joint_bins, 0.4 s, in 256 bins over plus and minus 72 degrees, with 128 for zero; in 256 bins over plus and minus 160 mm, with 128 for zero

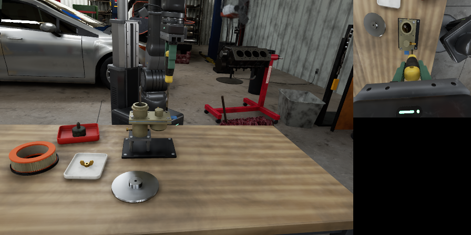R joints 30 10 82 0 89 95, 359 -248 296, 0 0 -100, -82 57 0, 32. Torso joints 385. Base. Camera 863 -846 439, -56 73 -39, 77 63 7

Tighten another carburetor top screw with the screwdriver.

128 128 128 128 128 219 1 128 128 128 128
